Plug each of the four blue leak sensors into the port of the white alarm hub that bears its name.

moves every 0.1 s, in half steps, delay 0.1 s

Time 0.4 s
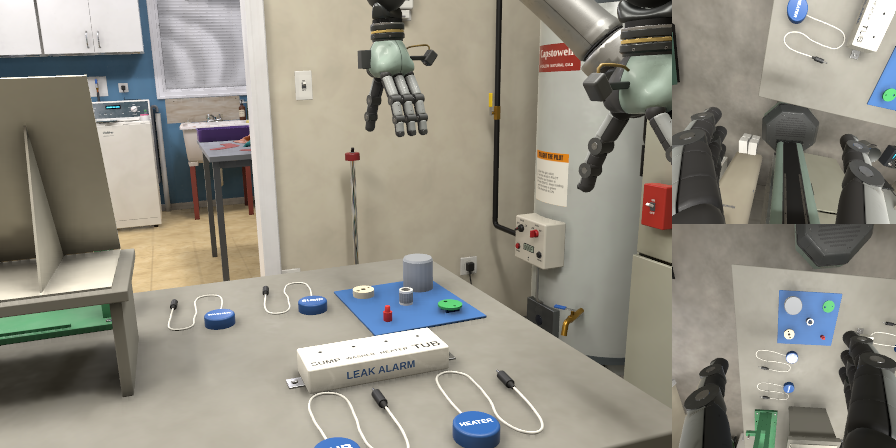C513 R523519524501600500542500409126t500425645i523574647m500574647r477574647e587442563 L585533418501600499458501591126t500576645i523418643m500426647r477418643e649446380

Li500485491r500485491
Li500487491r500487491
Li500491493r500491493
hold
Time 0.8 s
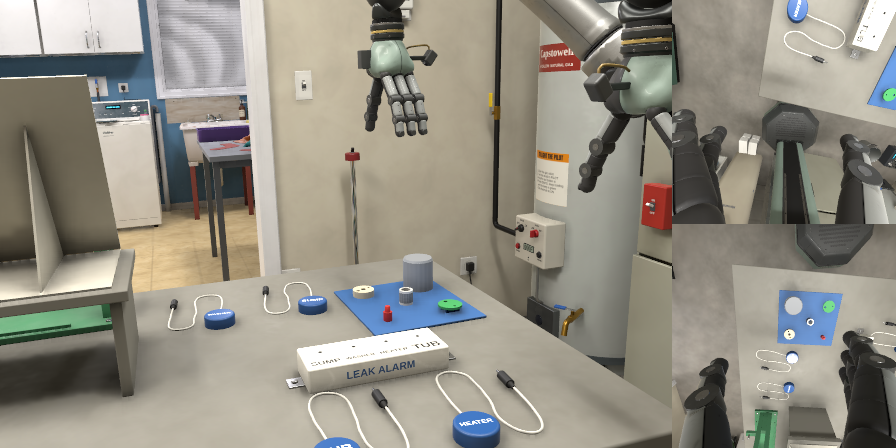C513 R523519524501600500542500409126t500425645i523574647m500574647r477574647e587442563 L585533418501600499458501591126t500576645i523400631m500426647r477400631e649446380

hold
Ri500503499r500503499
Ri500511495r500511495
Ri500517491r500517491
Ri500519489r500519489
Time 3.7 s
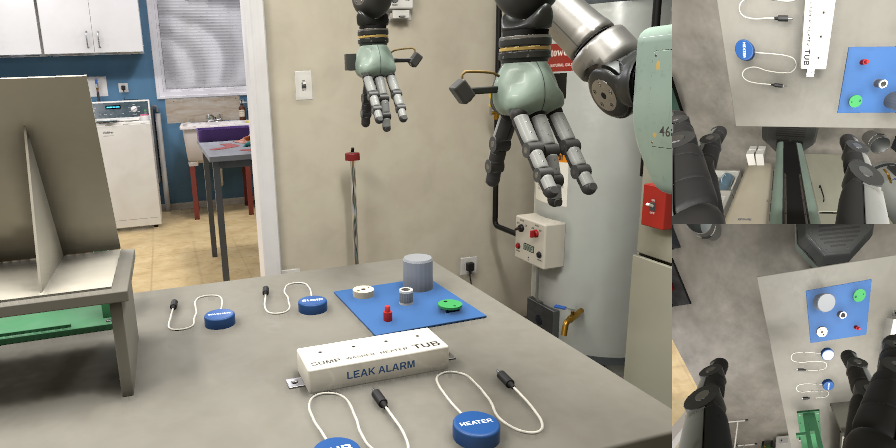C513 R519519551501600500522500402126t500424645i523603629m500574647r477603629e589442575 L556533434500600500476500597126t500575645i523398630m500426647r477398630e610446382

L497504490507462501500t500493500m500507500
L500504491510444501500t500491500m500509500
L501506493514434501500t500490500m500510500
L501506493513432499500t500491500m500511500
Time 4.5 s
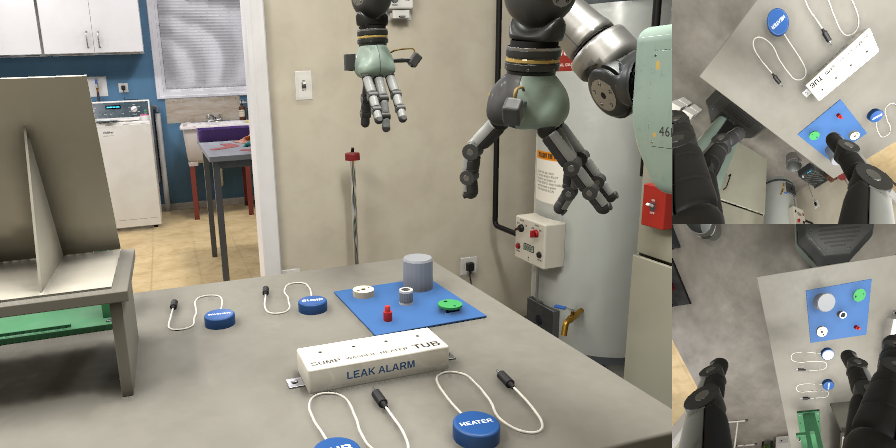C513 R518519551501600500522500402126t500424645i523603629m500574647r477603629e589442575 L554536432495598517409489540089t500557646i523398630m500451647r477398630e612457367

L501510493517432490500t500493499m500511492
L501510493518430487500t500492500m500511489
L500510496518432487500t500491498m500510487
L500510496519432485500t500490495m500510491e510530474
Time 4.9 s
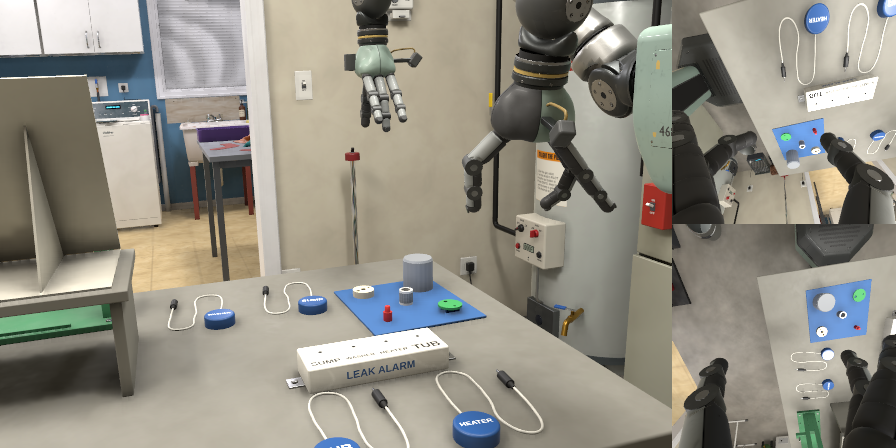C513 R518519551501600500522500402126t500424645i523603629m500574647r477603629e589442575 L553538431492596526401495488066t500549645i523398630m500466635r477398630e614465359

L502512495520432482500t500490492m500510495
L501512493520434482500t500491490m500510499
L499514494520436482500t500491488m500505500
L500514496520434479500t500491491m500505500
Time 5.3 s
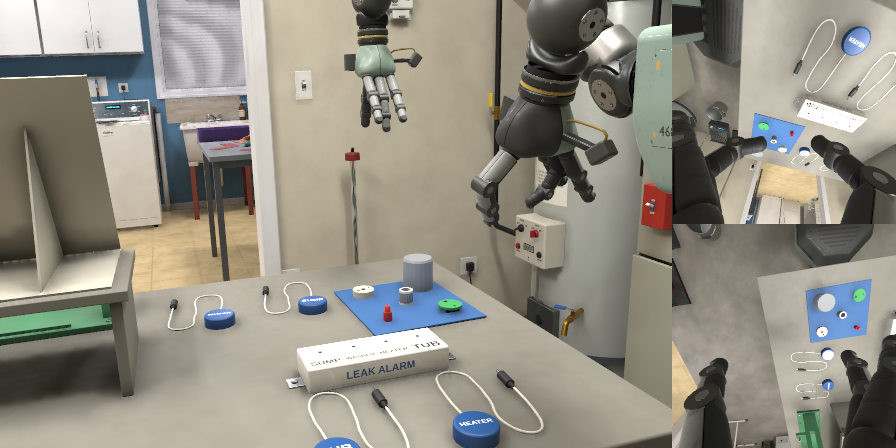C513 R518519551501600500522500402126t500424645i523603629m500574647r477603629e589442575 L553541430490593536420513442042t500536634i523398630m500477631r477398630e617473353

L500514496521436477500t500492495m500504500
L502516495523436476500t500493499e516532479
L502518495522438474500t500494500
L502518495522438474500t500493501
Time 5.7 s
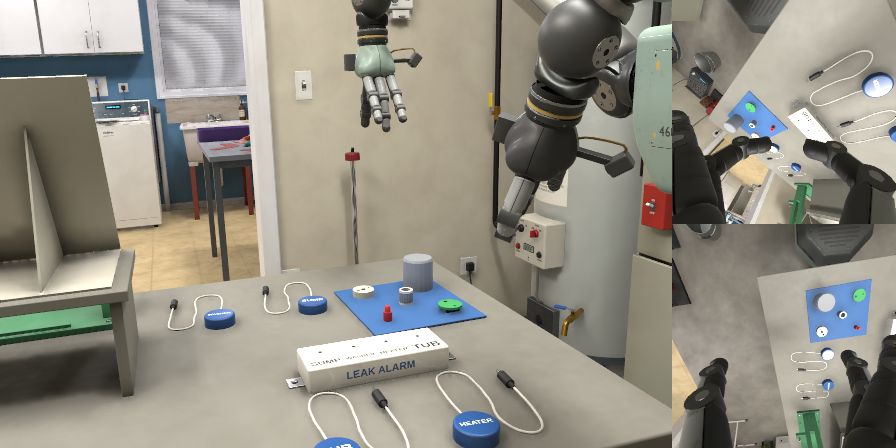C513 R518519550501600500522500402126t500424645i523603629m500574647r477603629e589442575 L553545429487589545459536416030t500527629i523398630m500480631r477398630e621480348

L500520496523438471500
L500522496523440468500t500496500
L500522496523440468500t500499499m500504499
L500524496523442468500t500495497i500502501m500511495r500502501
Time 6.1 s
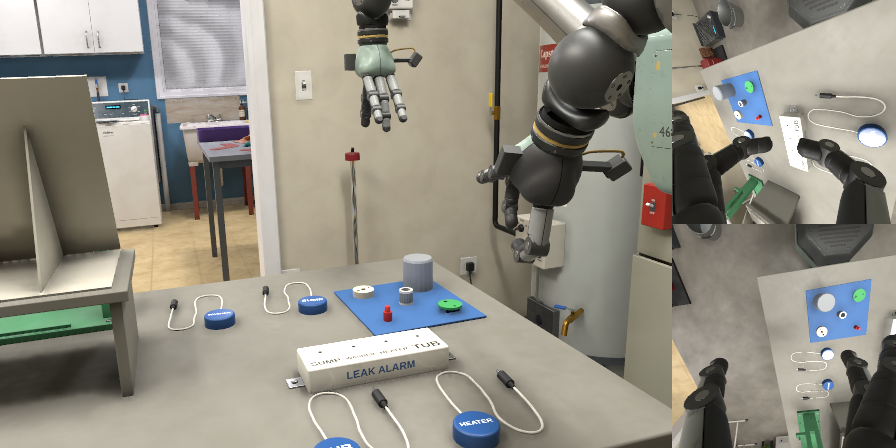C513 R518519550501600500522500402126t500424645i523603629m500574647r477603629e589442575 L552549428485584553510554417024t500522629i523398630m500481631r477398630e624489344

L501526497525444467500t500498500i500499499m500499500r500499499e519532485
L500528496526444465500i500497497m500496501r500497497e518528487
L502530495527444462500i500496496r500496496
L502532495527446462500i500496496r500496496
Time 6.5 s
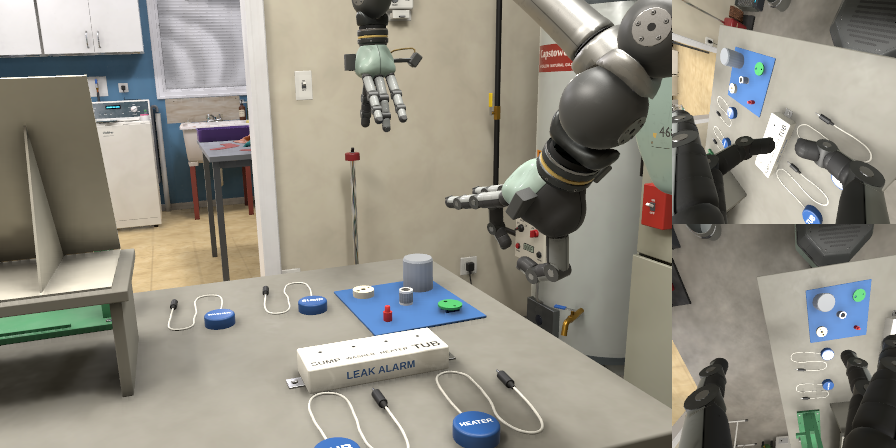C513 R519519550501600500522500402126t500424645i523603629m500574647r477603629e589442575 L551556428482577561557559442021t500521629i523400631m500482630r477400631e629496341

L500536496526448460500i500497498r500497498
L501540497526450460500
L501546497527450459500
L500550496526452457500
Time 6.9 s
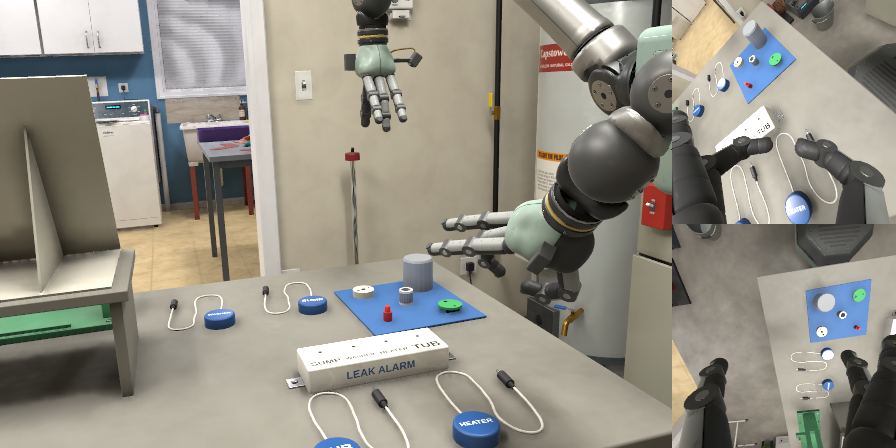C513 R518519550501600500522500402126t500424645i523603629m500574647r477603629e589442575 L551564427480570568588543482022t500521629i523398630m500481630r477398630e632504339

L500558496525454458500
L501564497524460461500
L502566499517472474500e497530502
L502564499508484486500
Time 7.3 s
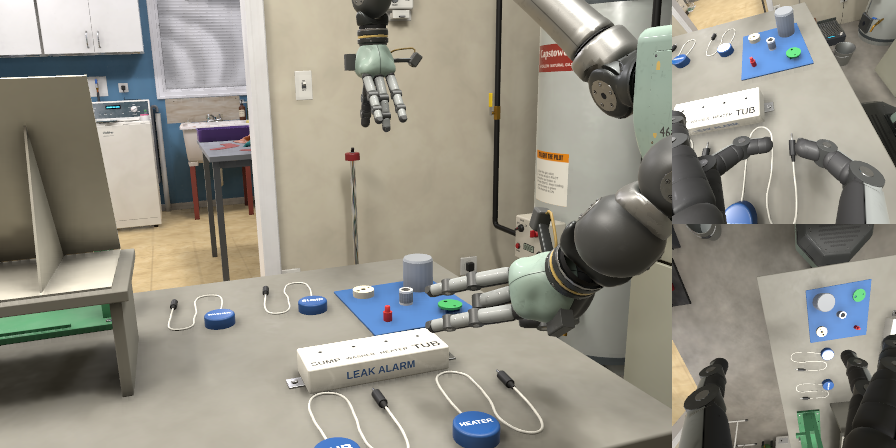C513 R518519550501600500522500402126t500424645i523603629m500574647r477603629e589442575 L551578426478564574598517514022t500521629i523397629m500481630r477397629e634512339

L502548499503494494500
L503528501
L503512501
hold
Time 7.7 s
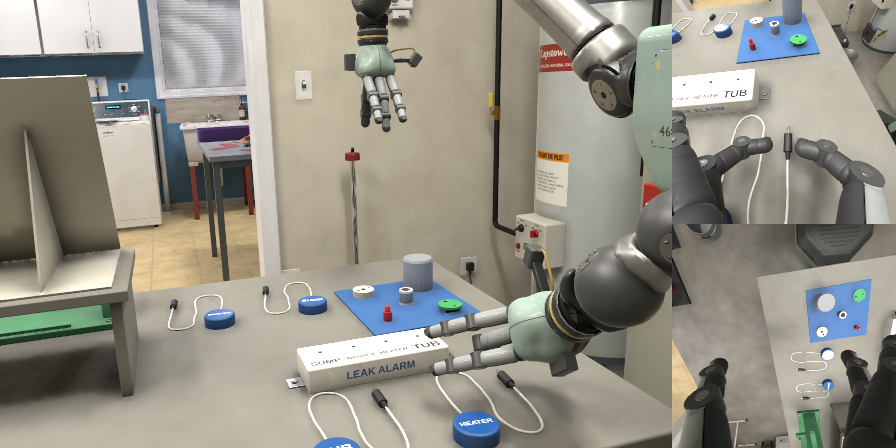C513 R518519550501600500522500402126t500424645i523603629m500574647r477603629e589442575 L551586426478564574598513517022t500521629i523397629m500481630r477397629e633515340

hold
hold
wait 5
L501506506
L499514510501498502500
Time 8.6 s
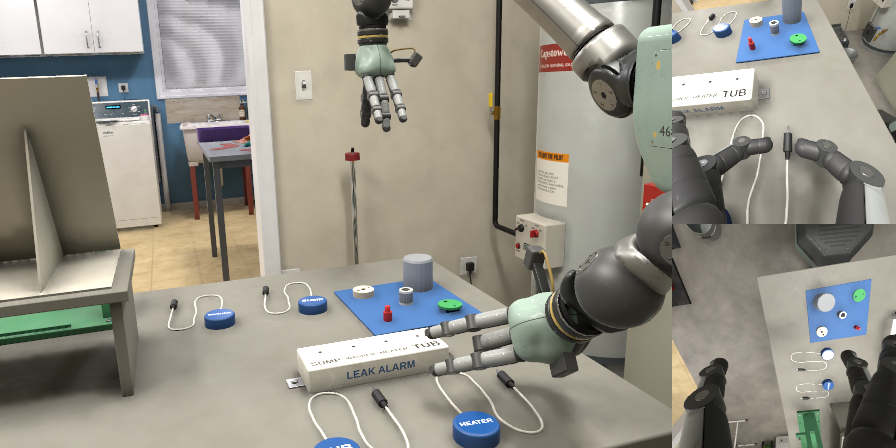C513 R519519550501600500522500402126t500424645i523603629m500574647r477603629e589442575 L551586427478564574598514517022t500521629i523397629m500481630r477397629e632515340

L498528508
L498536504
L501536502
L503528501498500501500
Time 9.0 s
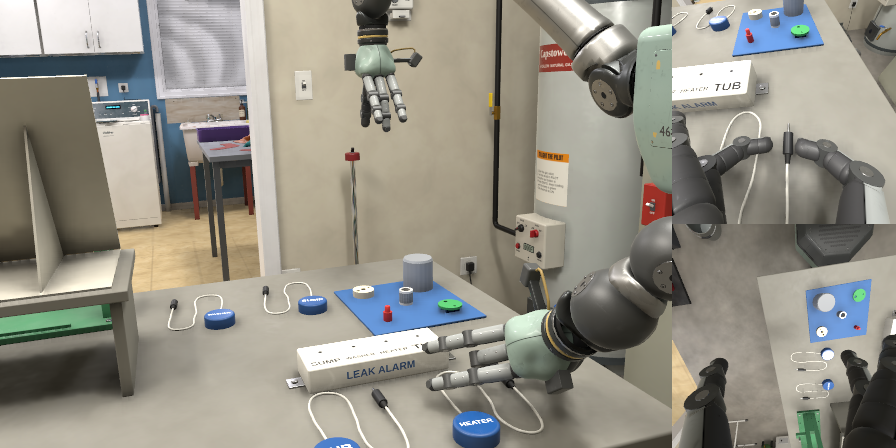C513 R518519550501600500522500402126t500424645i523603629m500574647r477603629e589442575 L550593428477563574597514518022t500521629i523397629m500481630r477397629e631518341

L503520501
L502512499
hold
Lt500501501
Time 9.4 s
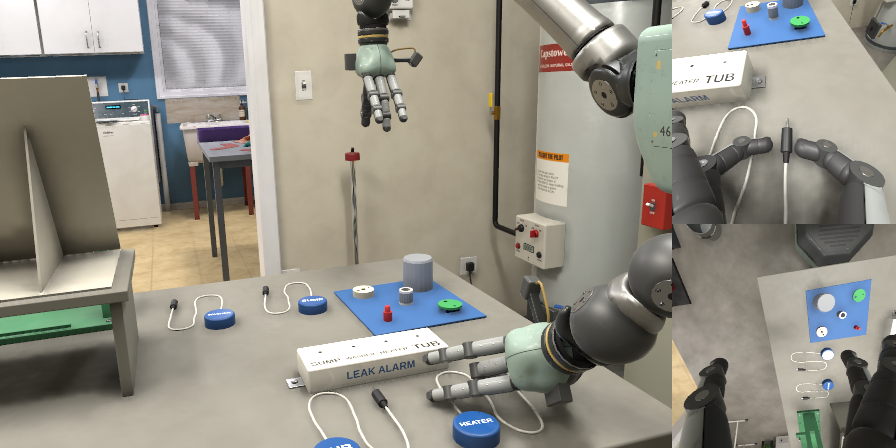C513 R519519551501600500522500402126t500424645i523603629m500574647r477603629e589442575 L550595428477563574597515517022t500520628i523397629m500481630r477397629e630520341

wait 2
L502506499
Lt500501501
Lt500499501m500501500
Lt500496501m500504501
hold
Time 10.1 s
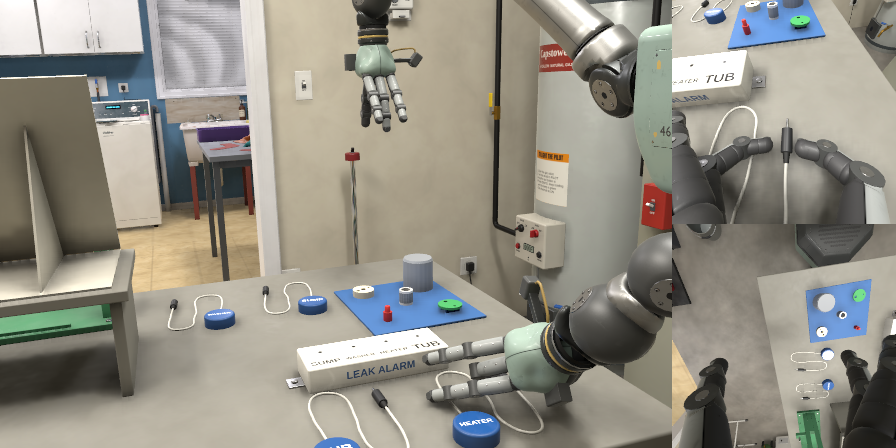C513 R519519550501600500522500402126t500424645i523603629m500574647r477603629e589442575 L550596428478563574597514517020t500520628i523397629m500482630r477397629e630520342

Lt500496501m500505500
Lt500497501m500505500
Lt500497501m500505500
Lt500497500m500505500
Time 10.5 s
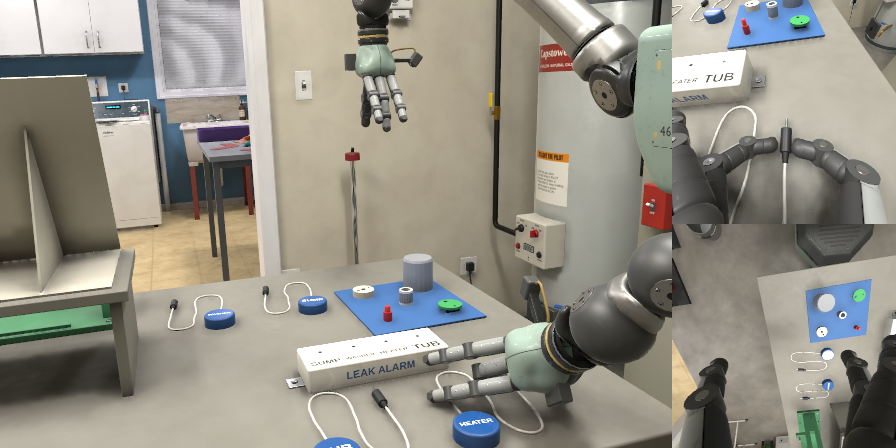C513 R519519550501600500522500402126t500424645i523603629m500574647r477603629e589442575 L550596428478564574597514517011t500516629i523397629m500488631r477397629e630520341

Lt500497500m500505500
Lt500501500m500501499
Lt500492495i500503502m500515490r500503502
Lt500483488i500506505m500527477r500506505
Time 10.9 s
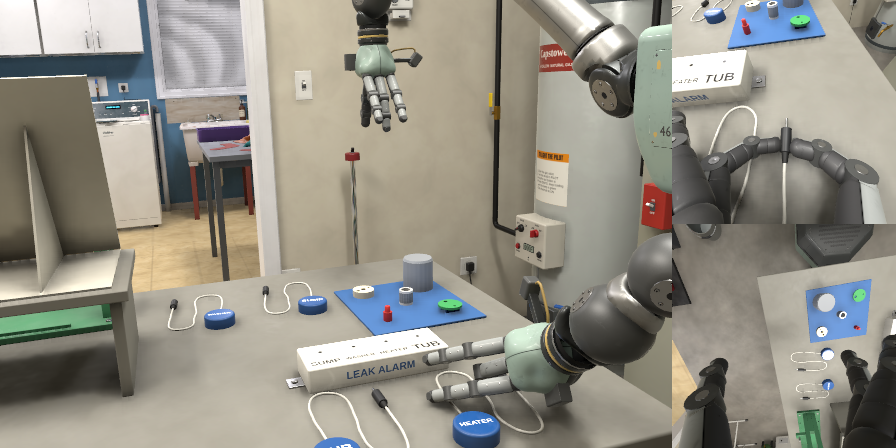C513 R519519550501600500522500402126t500424645i523603629m500574647r477603629e589442575 L550596428477563574597514517007t500515628i523398630m500491630r477398630e630520342

Lt500477482i500506505m500533467r500506505
Li500506505r500506505
L501496497t500476482i500506505m500535467r500506505
L502490499i500507505r500506505
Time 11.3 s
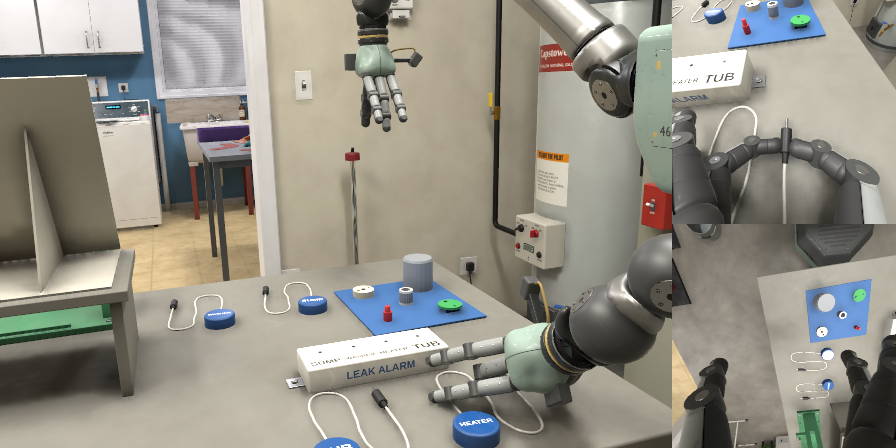C513 R519519550501600500522500402126t500424645i523603629m500574647r477603629e589442575 L550596428477564574597515518006t500514628i523405636m500490631r477403634e630519341

L503484501i500507504m500535465r500506505
L503480501t500477482i500507504m500534466r500507505
L503476501t500480485i500507504m500531472r500507504
L503474501t500483488i500507504m500527477r500507504
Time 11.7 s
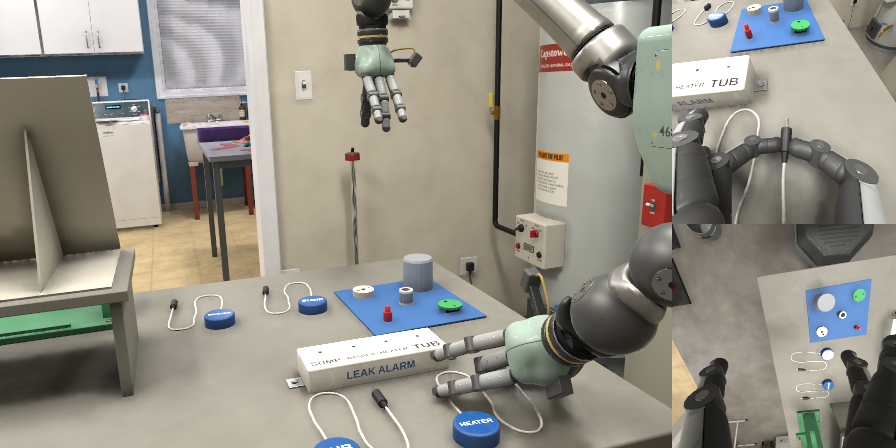C513 R519519550501600500522500402126t500424645i523603629m500574647r477603629e589442575 L550592428477564574597515518006t500514629i523414641m500491631r477411640e631518341

L500476500t500486491i500507504m500523482r500507504
L500480500t500488492i500507503m500520485r500507504
L503486501
L503490501i500504501r500502501
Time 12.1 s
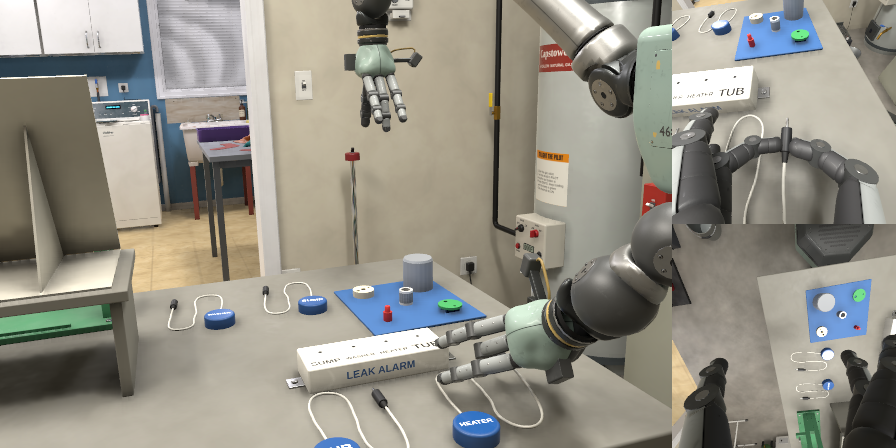C513 R518519550501600500522500402126t500424645i523603629m500574647r477603629e589442575 L550588428477564574597515518006t500514629i523422645m500491631r477419644e632517340

hold
hold
Li500499500
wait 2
L501488502497504506500e497486499
L498476504491508517500
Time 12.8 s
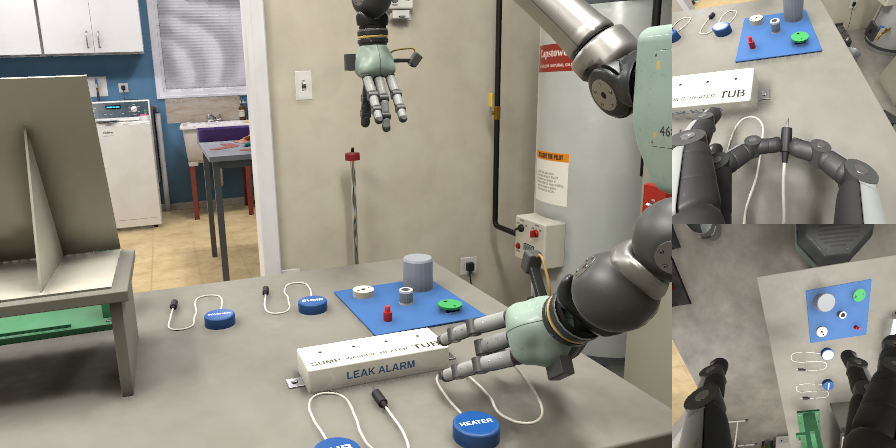C513 R518519550501600500522500402126t500424645i523603629m500574647r477603629e589442575 L550587428477564574597515517006t500514629i523423645m500491631r477419644e632515340

L488466507483516530500
L479464512475524542500
L470466517470530549500
L465472520467534551500
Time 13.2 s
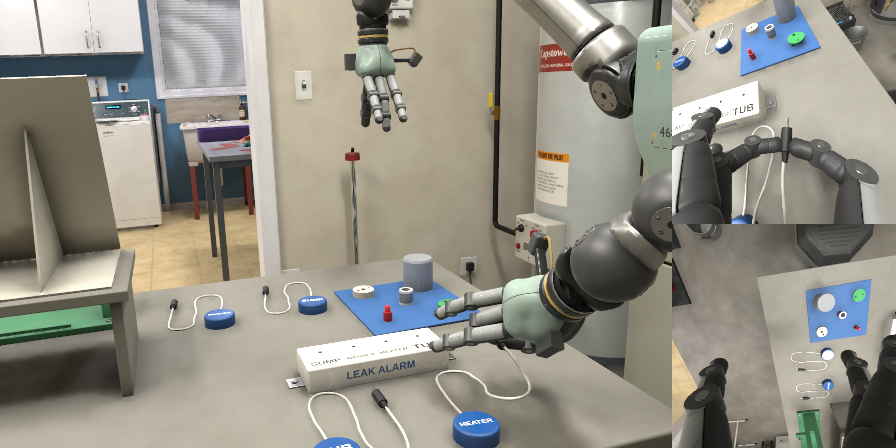C513 R519519550501600500522500402126t500424645i523603629m500574647r477603629e589442575 L546581430471567568592540500006t500514629i523423645m500491631r477419644e630512340

L461478520464534550500t500487492i500499500m500521484
L459482521462532547500t500484490m500525480
L460486523461534545500t500482488m500528476e451476523
L458488524459534546500t500485490i500502501m500524481r500501500
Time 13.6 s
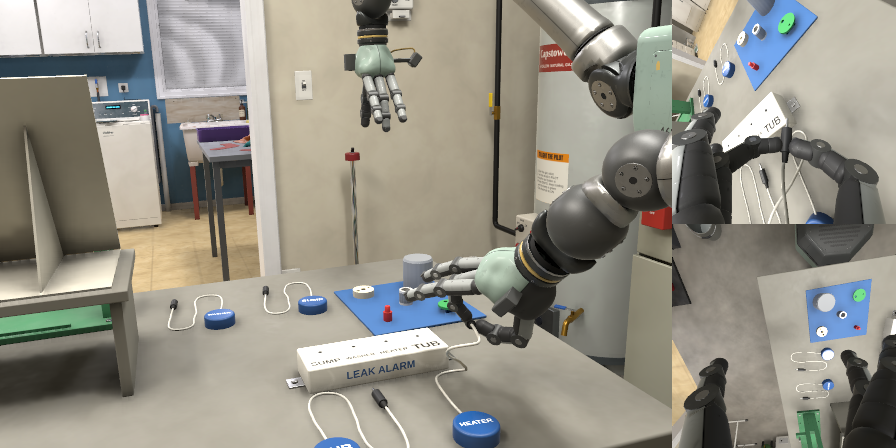C513 R518519550501600500522500402126t500424645i523603629m500574647r477603629e589442575 L537577434461572558567565464006t500514629i523422645m500491631r477419644e621507344

L459490521459534541500t500487491m500522483
L459492521458536540500i500501500r500501500
L457494522455536539500t500488492m500520485r500502501
L457498522454536537500t500486491m500523482
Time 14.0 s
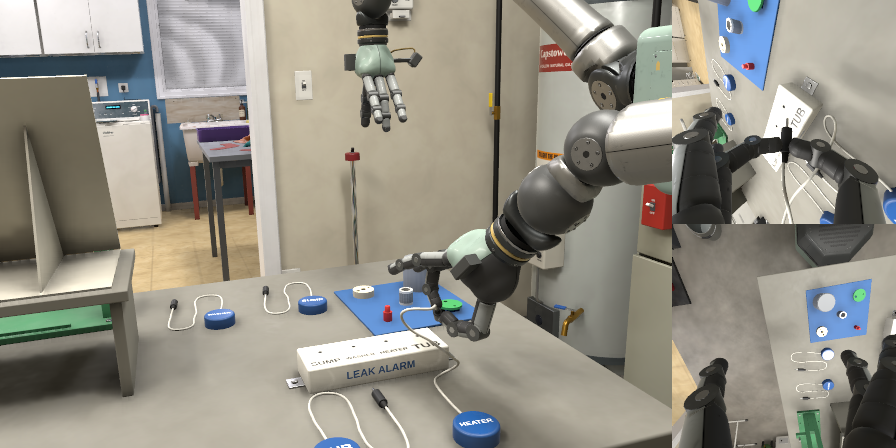C513 R518519550501600500522500402126t500424645i523603629m500574647r477603629e589442575 L528575439452574547531565430006t500514629i523424646m500491631r477421645e611504350

L458500524451536535500r500503501e447476544
L462502522451536532500r500501500e446474547
L465504520452536529500t500483489m500526478e451472548
L469508515453534527500t500481486i500499500m500529474e456478548
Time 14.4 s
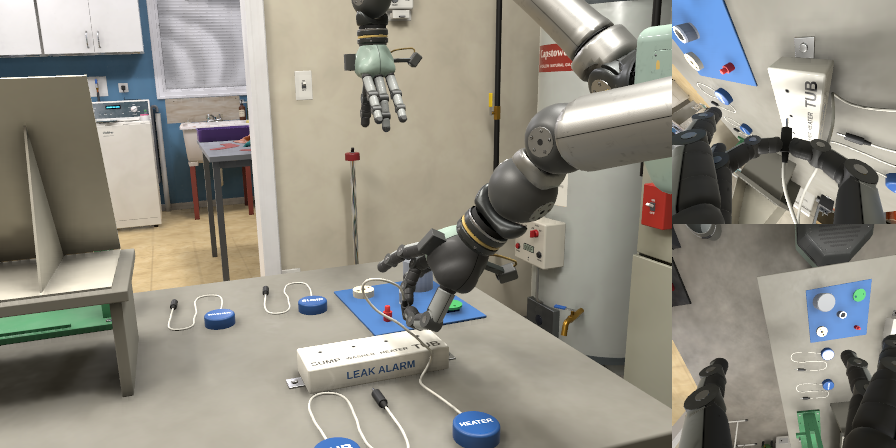C513 R518519551501600500522500402126t500424645i523603629m500574647r477603629e589442575 L518576443444575535494538408006t500514629i523423646m500491631r477423646e601498360

L477510513457530522500t500480486m500530474
L484506509466522517500
L493508504476516511500t500482488i500503501m500527478r500502501
L498506501486510508500t500485491m500523484r500503501
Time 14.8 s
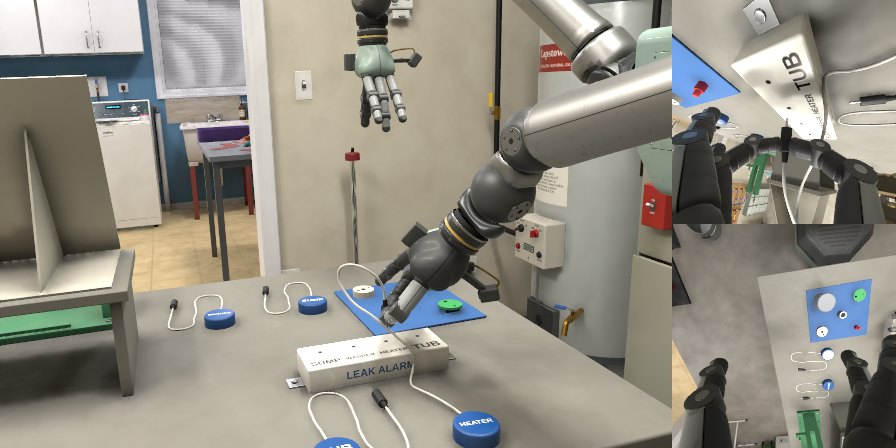C513 R518519551501600500522500402126t500424645i523603629m500574647r477603629e589443575 L513578446439575525471508405006t500514629i523422645m500491632r477423645e595495367

L502502499493504504500t500486492i500502500m500522485r500502501
Li500499500r500499500
hold
hold
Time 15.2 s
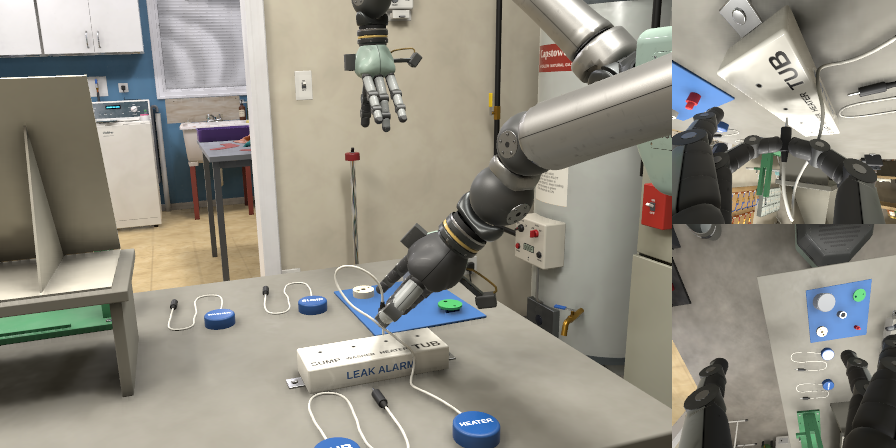C513 R518519551501600500522500402126t500424645i523603629m500574647r477603629e589443575 L513579446438575523468502405006t500514630i523423646m500490632r477423646e594495368

hold
hold
Li500499499r500499499
L503500498
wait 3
L505502502
L508506502501500502500
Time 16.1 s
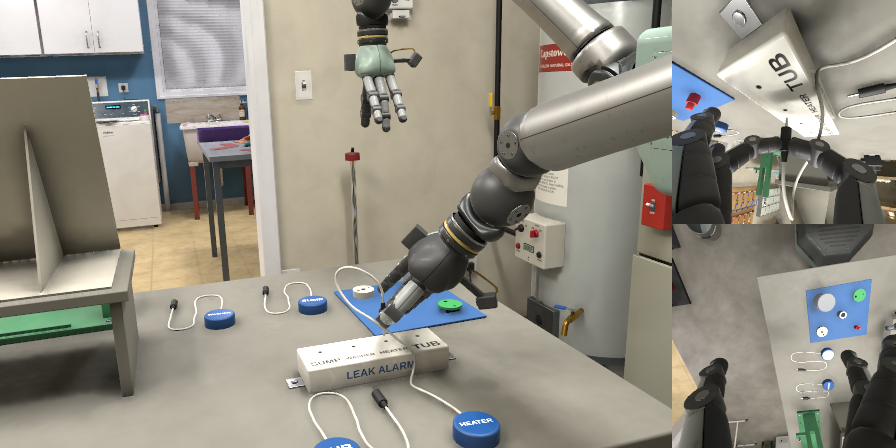C513 R518519551501600500522500402126t500424645i523603629m500574647r477603629e589443575 L513579446438575523468503405006t500514630i523422645m500490632r477422645e594495367

L508512502
L504514500
L502512499
L502508499
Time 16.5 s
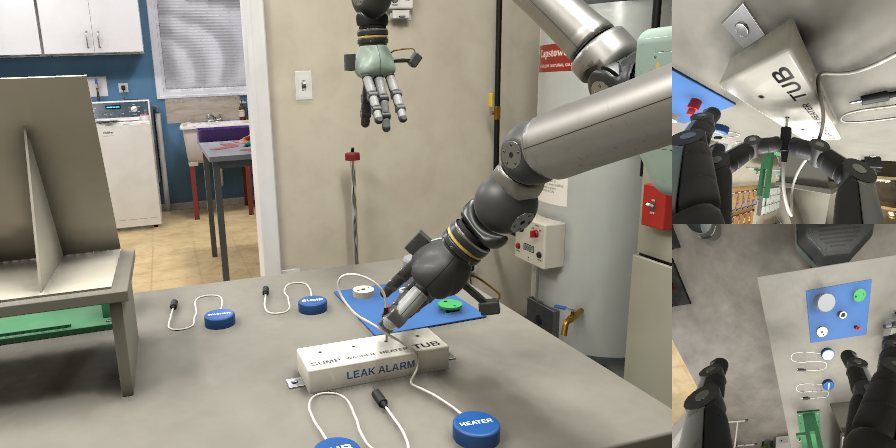C513 R518519551501600500522500402126t500424645i523603629m500574647r477603629e589443575 L514582446437574523468503405006t500514630i523422645m500490632r477422645e594498367

hold
Lt500484489m500526480
Lt500482487m500529476
Lt500479484m500532472
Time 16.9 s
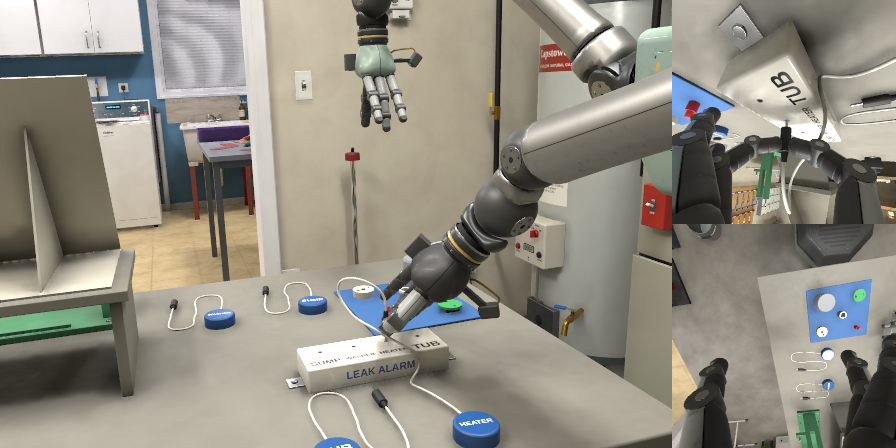C513 R518519551501600500522500402126t500424645i523603629m500574647r477603629e589443575 L514582446437574523468503405006t500514630i523422645m500490632r477422645e594498367

Lt500477482m500534468
Lt500475480m500536464
Lt500474478m500537461
L503506498
L503510498m500538461
L503514498
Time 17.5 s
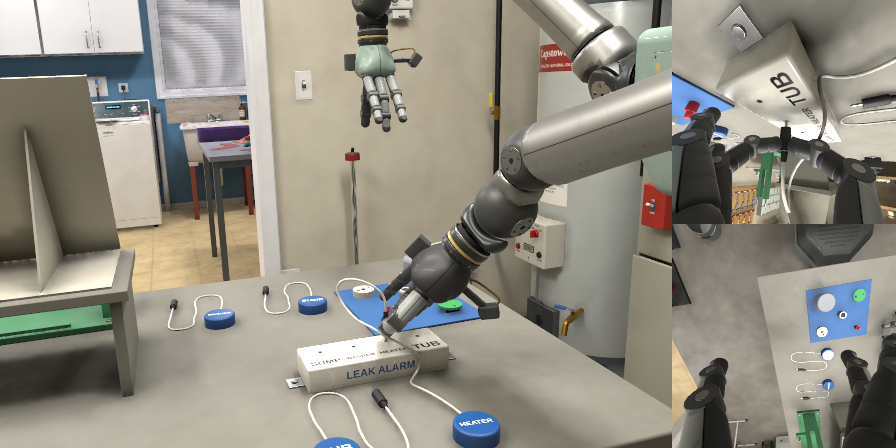C513 R519519551501600500522500402126t500424645i523603629m500574647r477603629e589443575 L514583446437574523468503405006t500513630i523422645m500490632r477422645e594498367

L504512500
L506514499
L506516499
L505518497
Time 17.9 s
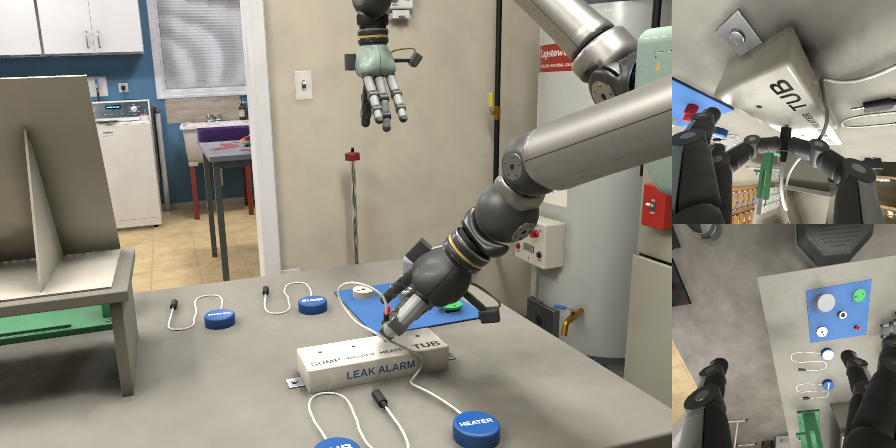C513 R519519551501600500522500402126t500424645i523603629m500574647r477603629e589443575 L514584446436573524468503405006t500513630i523422645m500490632r477422645e594499367

L505520497
hold
hold
hold
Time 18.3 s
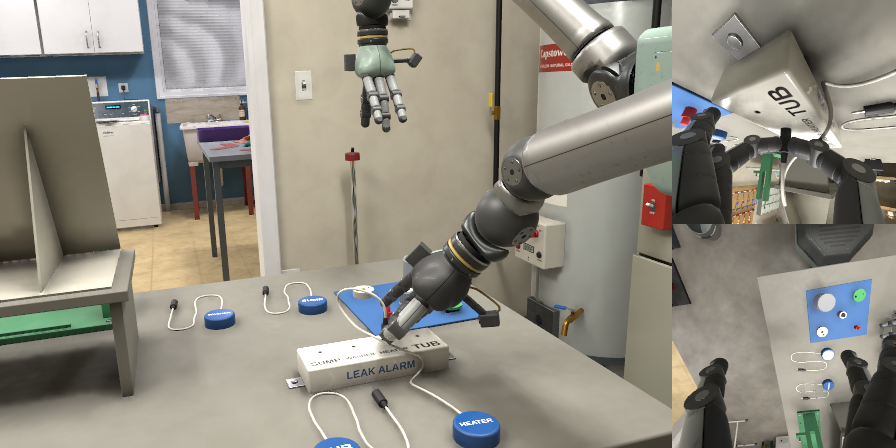C513 R519519551501600500522500402126t500424645i523603629m500574647r477603629e589443575 L514585446436574524468503405006t500513630i523422645m500490632r477422645e594500367

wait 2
L506506499
L504502500
L503498498
L502496499
hold
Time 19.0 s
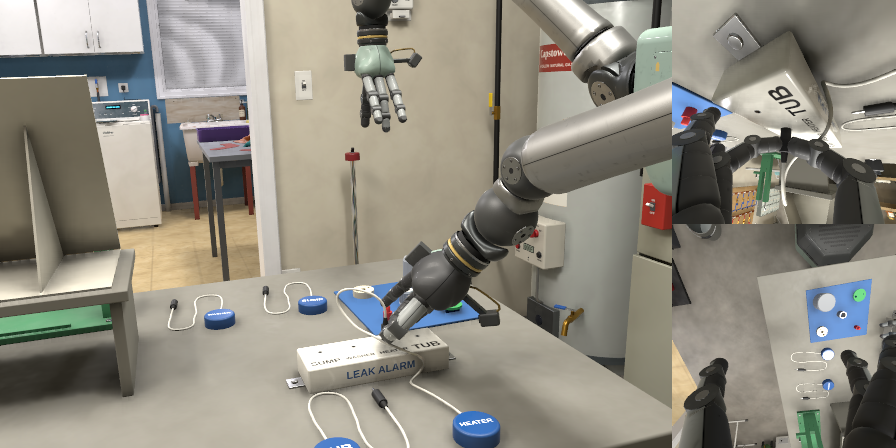C513 R518519551501600500522500402126t500424645i523603629m500574647r477603629e589443575 L514585446437574524468503405005t500513630i523422645m500490633r477422645e594500367

Lt500476480i500502501m500536465r500502501
L502496499t500478483i500506502m500533471r500506503
Lt500481487i500507503m500529477r500507503
Li500503501r500503501
Lt500479484i500498499m500532473r500498499
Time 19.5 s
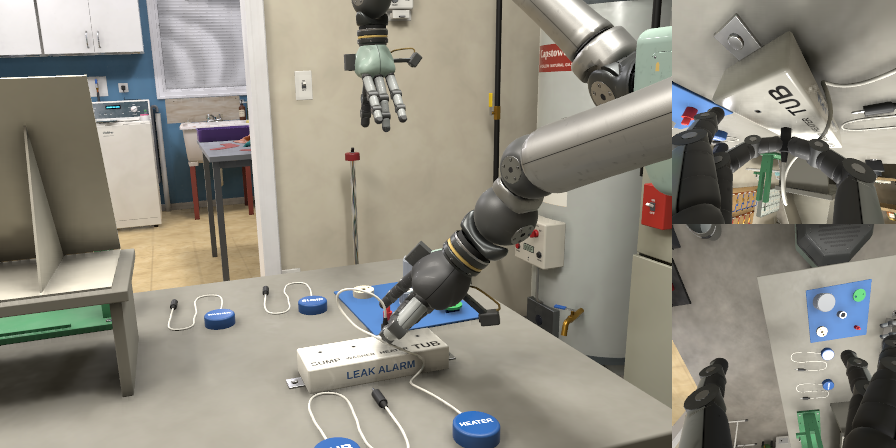C513 R518519551501600500522500402126t500424645i523603629m500574647r477603629e589443575 L514585446437574523468503405005t500513631i523427647m500491633r477427647e594500367

Lt500478483i500496498m500533471r500496498
Lt500484487i500490496m500526479r500490496
Lt500495494i500481491m500508491r500483491
Lt500504498i500482490m500495497r500476485
